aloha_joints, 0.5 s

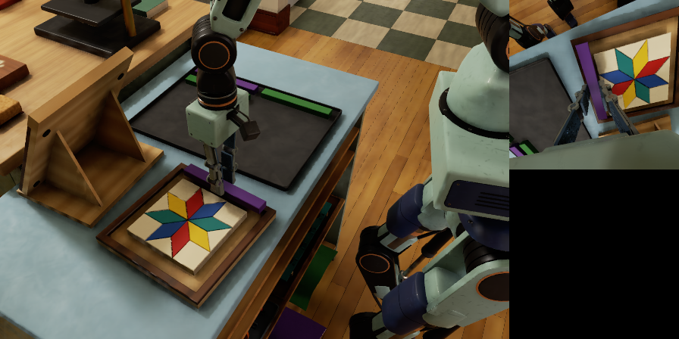R joints -7 38 5 116 -7 26 38, 455 90 64, 0 1 -100, 36 93 0, 23. Torso joints 405. Base. Camera 253 678 689, 17 -70 -70, -97 -23 0
[-0.130, 0.665, 0.092, 2.019, -0.115, 0.462, 0.668, 0.16, 0.405, 0.000, 0.000, 0.000]

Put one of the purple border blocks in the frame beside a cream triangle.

[-0.141, 0.687, 0.087, 2.009, -0.115, 0.450, 0.675, 0.13, 0.405, 0.000, 0.000, 0.000]
